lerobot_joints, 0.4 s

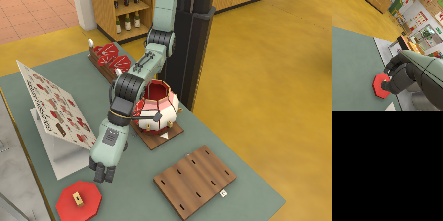R joints -10 13 93 -11 -67 0, 669 81 945, 6 -17 -98, 99 14 4, 29, tips 19 32 149, 31 80 150, 8 80 150, -13 48 80. Torso joints 787. Base. Camera 929 341 1584, -64 -24 -73, -41 91 6
{"j1.pos": -10.5, "j2.pos": 12.5, "j3.pos": 93.3, "j4.pos": -10.7, "j5.pos": -66.9, "j6.pos": -0.2, "grip.pos": 25, "thumb_x.pos": 19.1, "thumb_y.pos": 32.1, "thumb_z.pos": 148.9, "index_x.pos": 30.5, "index_y.pos": 80.0, "index_z.pos": 150.0, "middle_x.pos": 7.9, "middle_y.pos": 80.3, "middle_z.pos": 150.2, "ring_x.pos": -13.3, "ring_y.pos": 48.4, "ring_z.pos": 79.6, "t1.pos": 787.0, "forward.pos": 0.0, "left.pos": 0.0, "turn_left.pos": 0.0}

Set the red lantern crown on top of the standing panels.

{"j1.pos": -5.2, "j2.pos": 20.7, "j3.pos": 72.2, "j4.pos": -18.5, "j5.pos": -58.9, "j6.pos": 24.1, "grip.pos": 25, "thumb_x.pos": 19.3, "thumb_y.pos": 31.8, "thumb_z.pos": 148.7, "index_x.pos": 30.5, "index_y.pos": 79.4, "index_z.pos": 150.0, "middle_x.pos": 7.9, "middle_y.pos": 79.6, "middle_z.pos": 150.1, "ring_x.pos": -13.4, "ring_y.pos": 48.5, "ring_z.pos": 79.2, "t1.pos": 787.0, "forward.pos": 0.3, "left.pos": 0.0, "turn_left.pos": 0.0}
